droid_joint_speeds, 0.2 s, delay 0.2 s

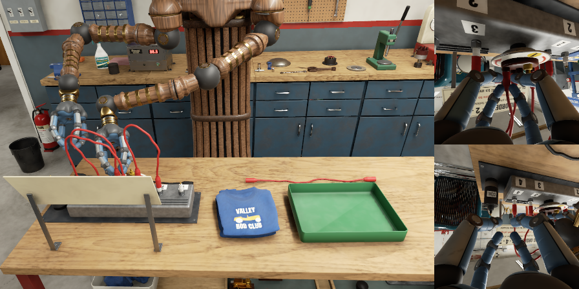R joints 102 94 -108 118 79 -17 -38, 659 -565 208, 79 20 -57, 22 78 58, 31, tips 0 -26 179, 25 0 179, 0 25 178, -25 0 179. L joints -33 78 -91 46 25 -93 55, 775 -354 167, 80 28 -53, -58 58 -57, 22, tips 0 26 179, 25 0 179, 3 -16 178, -15 5 177. Torso joints 358. Base. Camera 1666 49 787, -86 -4 -51, -3 100 -3

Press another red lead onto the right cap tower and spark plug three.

[0.00, 0.00, 0.00, 0.00, 0.00, 0.00, 0.00, 0.84, 0.000, 0.000, 0.000, 0.000, 0.000, 0.000, 0.000, 0.000, 0.000, 0.000, 0.000, 0.000, 0.00, 0.00, 0.00, 0.01, 0.00, 0.00, 0.00, 0.97, 0.000, 0.000, 0.000, 0.000, 0.000, 0.000, 0.000, 0.000, 0.000, 0.000, 0.000, 0.000, 0.001, 0.000, 0.000, 0.00]
